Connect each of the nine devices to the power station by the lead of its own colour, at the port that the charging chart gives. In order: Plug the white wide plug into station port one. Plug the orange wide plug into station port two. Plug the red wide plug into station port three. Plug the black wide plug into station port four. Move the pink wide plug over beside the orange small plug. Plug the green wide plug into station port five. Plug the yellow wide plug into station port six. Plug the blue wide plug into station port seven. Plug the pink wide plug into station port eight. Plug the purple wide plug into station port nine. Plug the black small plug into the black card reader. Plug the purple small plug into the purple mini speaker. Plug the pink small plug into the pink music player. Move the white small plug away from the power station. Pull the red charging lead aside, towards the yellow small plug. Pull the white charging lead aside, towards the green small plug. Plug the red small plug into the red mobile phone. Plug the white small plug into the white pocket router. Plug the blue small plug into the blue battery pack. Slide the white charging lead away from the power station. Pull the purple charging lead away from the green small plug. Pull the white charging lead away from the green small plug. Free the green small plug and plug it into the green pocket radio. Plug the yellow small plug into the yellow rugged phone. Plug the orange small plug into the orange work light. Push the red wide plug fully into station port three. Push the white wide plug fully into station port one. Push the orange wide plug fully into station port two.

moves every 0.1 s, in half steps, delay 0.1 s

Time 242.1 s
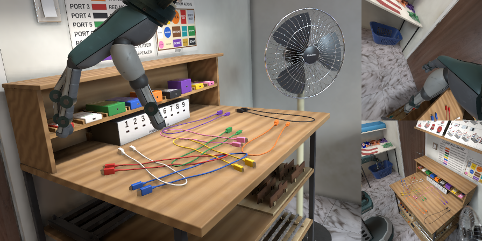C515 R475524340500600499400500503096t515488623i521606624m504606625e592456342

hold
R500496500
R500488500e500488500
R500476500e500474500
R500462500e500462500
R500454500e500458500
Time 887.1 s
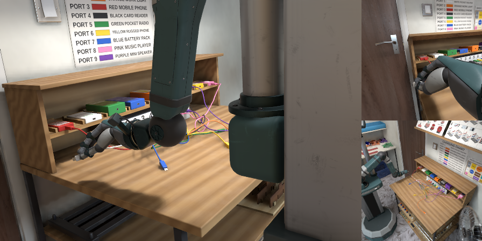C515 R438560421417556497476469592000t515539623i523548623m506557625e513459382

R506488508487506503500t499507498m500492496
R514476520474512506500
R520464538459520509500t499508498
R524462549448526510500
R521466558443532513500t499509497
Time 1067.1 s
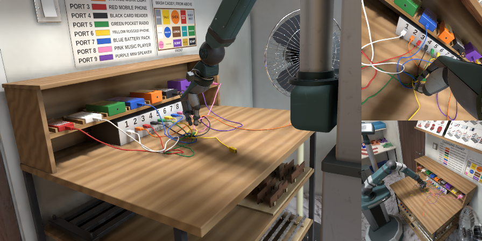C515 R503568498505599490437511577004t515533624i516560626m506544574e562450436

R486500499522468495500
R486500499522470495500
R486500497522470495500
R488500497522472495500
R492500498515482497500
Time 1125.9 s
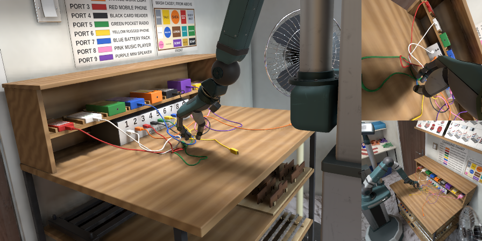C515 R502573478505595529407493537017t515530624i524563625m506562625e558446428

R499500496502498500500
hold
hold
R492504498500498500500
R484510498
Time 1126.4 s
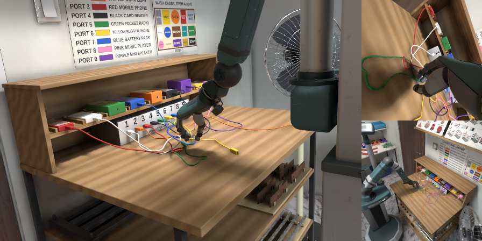C515 R501573477504595531407492535016t515531624i524562625m506562625e558446428

R476516496500496500500
R474520496500496500500
R481524495
R488522497500498500500
R495518497
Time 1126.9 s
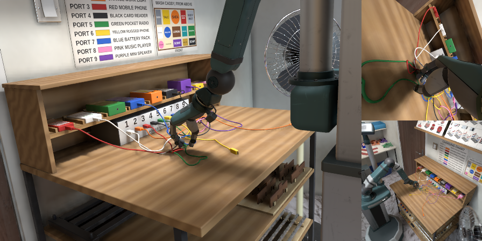C515 R496579476503595531406493532016t515531624i524562625m506562625e554451428

R497512497
hold
R500502500
Rt500504500i500496500m500495500
hold
Rt500504500i500495500
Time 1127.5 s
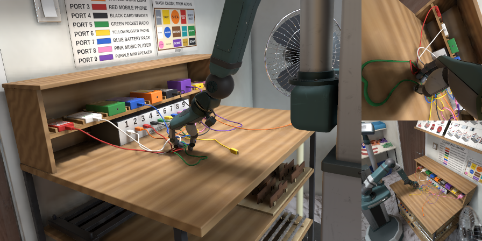C515 R495580476503595531406492532015t515532624i524562625m506561625e553453429

Rt500504500i500494500m500495500
Rt500504500m500495500
Rt500504500i500494500m500495500
Rt500504500i499493499m500496500
Rt500504500
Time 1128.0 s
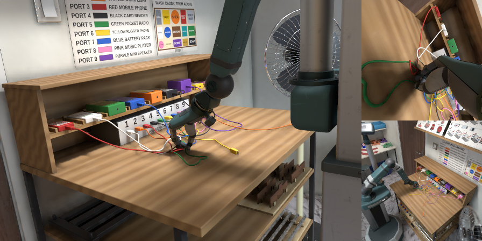C515 R495580476503595532406492532000t516539624i524555626m506553625e553453429

Rt499504500i499494499m500496500
Rt499505500i500495499m500495500
Rt500505500
Rt500506500
Rt500504498m500497498
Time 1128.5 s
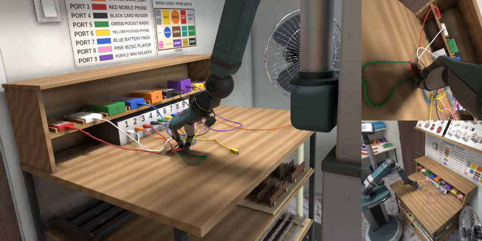C515 R495580476503595531406492532000t515542625i524549625m506549626e553453429

Rt501509496i498495498m500495497
Rt501516494i497492497m499492496
Rt501517495i497492497m499492496
hold
R500502502
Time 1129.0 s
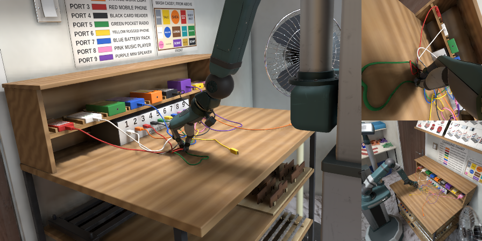C515 R495580476503595531406492532000t516543625i524548625m507547626e553453429

R495500503t501516494
R493498503
R489498504
R487498503500498500500t500511496i498494498m499495497
R485498503t500508497i499495498m499496498
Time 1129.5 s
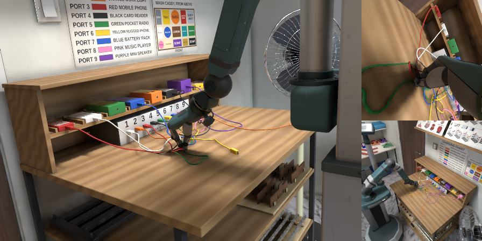C515 R494580477503595531405493532000t516544625i524548625m507547626e552453429

R487498501
R492500500t500509497
R496500499t500511496i498496498
hold
R498498500t500510497i498497499
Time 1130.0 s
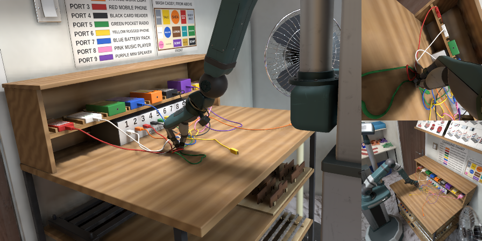C515 R491580477503595531405493531000t515542625i524547624m507547626e552454428

hold
hold
Rt500511497
Rt500512496i498495498m499495497
Rt500513496i498494498
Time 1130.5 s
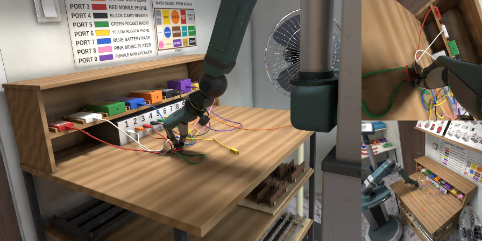C515 R491580477503595531405493531000t516543625i524548625m507547626e552454428

Rt501514495i497493497m499494496
Rt500512496i498494498m500495497
Rt500508497i498496498m500496498
Rt500509497
Rt500511497i498495499
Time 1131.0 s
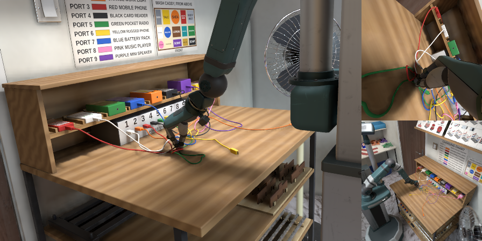C515 R491580477503595531405493531000t516543625i524548625m507547626e552454428

Rt501512496i498495498m499495497
Rt501514495
Rt501514495i497493498m499494497
hold
Rt500510497i498494498m499495498
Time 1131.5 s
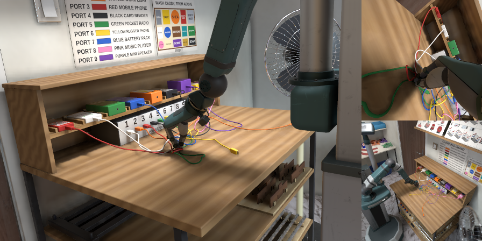C515 R491580477503595531405493531000t516544625i525549625m507547626e552454428

Rt500509497m499496498
Rt500510497
Rt500512496i498495498m500495497
Rt501513496i497494498m500494497
Rt501514495i497493497
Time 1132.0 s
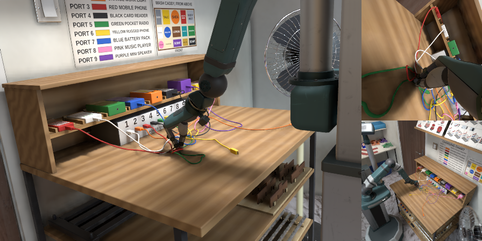C515 R491580477503595531405493531000t516544625i525548625m506547626e552454428

Rt500515495m499493496
Rt500516494i497492497
hold
hold
Rt500516494
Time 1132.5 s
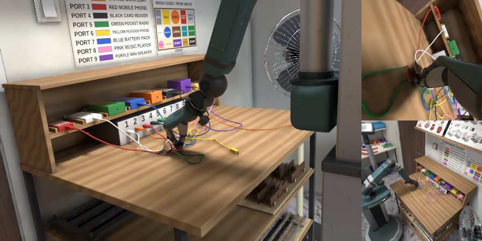C515 R491580477503595531405493531000t516544625i525548625m507547625e552454428

hold
hold
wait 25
R503500497
R504500493502498500500
R507498489t500514495i497494498m498494497
